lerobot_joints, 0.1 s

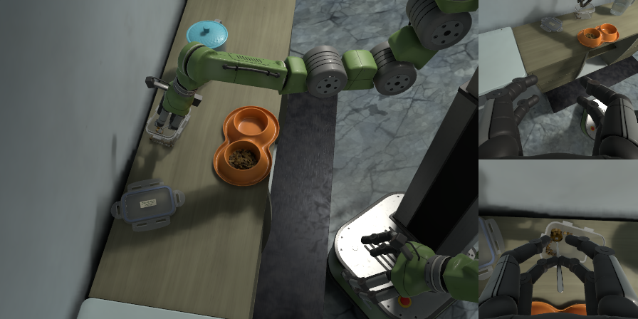R joints 27 25 58 28 25 -106 136, 634 -527 87, 28 -32 -91, -67 -74 5, 22, tips 18 -19 146, 18 19 147, -18 6 143, -18 -7 142. L joints 10 3 75 58 113 -150 102, 561 101 226, 25 -68 -69, -94 -34 -1, 64, tips 18 40 147, 18 -40 147, -18 -40 146, -18 40 146. Torso joints 692. Camera 969 273 1128, -33 -46 -82, -81 59 0
{"right_j1.pos": 27.5, "right_j2.pos": 25.0, "right_j3.pos": 58.0, "right_j4.pos": 28.1, "right_j5.pos": 24.9, "right_j6.pos": -105.7, "right_j7.pos": 135.9, "right_grip.pos": 17, "right_thumb_x.pos": 18.4, "right_thumb_y.pos": -19.0, "right_thumb_z.pos": 146.5, "right_index_x.pos": 18.4, "right_index_y.pos": 18.8, "right_index_z.pos": 146.7, "right_middle_x.pos": -18.4, "right_middle_y.pos": 6.0, "right_middle_z.pos": 142.6, "right_ring_x.pos": -18.4, "right_ring_y.pos": -6.6, "right_ring_z.pos": 142.3, "left_j1.pos": 10.3, "left_j2.pos": 2.9, "left_j3.pos": 74.5, "left_j4.pos": 58.1, "left_j5.pos": 113.2, "left_j6.pos": -150.0, "left_j7.pos": 102.1, "left_grip.pos": 51, "left_thumb_x.pos": 18.4, "left_thumb_y.pos": 40.3, "left_thumb_z.pos": 146.7, "left_index_x.pos": 18.4, "left_index_y.pos": -40.2, "left_index_z.pos": 146.6, "left_middle_x.pos": -18.4, "left_middle_y.pos": -40.3, "left_middle_z.pos": 146.4, "left_ring_x.pos": -18.4, "left_ring_y.pos": 40.3, "left_ring_z.pos": 146.3, "t1.pos": 691.9}

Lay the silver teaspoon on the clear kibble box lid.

{"right_j1.pos": 27.5, "right_j2.pos": 13.4, "right_j3.pos": 62.3, "right_j4.pos": 37.9, "right_j5.pos": 21.3, "right_j6.pos": -98.9, "right_j7.pos": 131.0, "right_grip.pos": 17, "right_thumb_x.pos": 18.4, "right_thumb_y.pos": -19.1, "right_thumb_z.pos": 147.0, "right_index_x.pos": 18.4, "right_index_y.pos": 19.2, "right_index_z.pos": 147.0, "right_middle_x.pos": -18.4, "right_middle_y.pos": -12.4, "right_middle_z.pos": 131.7, "right_ring_x.pos": -18.4, "right_ring_y.pos": 11.8, "right_ring_z.pos": 131.5, "left_j1.pos": 10.3, "left_j2.pos": 2.7, "left_j3.pos": 74.7, "left_j4.pos": 58.1, "left_j5.pos": 113.3, "left_j6.pos": -150.1, "left_j7.pos": 102.2, "left_grip.pos": 51, "left_thumb_x.pos": 18.4, "left_thumb_y.pos": 39.8, "left_thumb_z.pos": 146.7, "left_index_x.pos": 18.4, "left_index_y.pos": -40.5, "left_index_z.pos": 146.6, "left_middle_x.pos": -18.4, "left_middle_y.pos": -40.9, "left_middle_z.pos": 146.4, "left_ring_x.pos": -18.4, "left_ring_y.pos": 40.9, "left_ring_z.pos": 146.3, "t1.pos": 691.8}
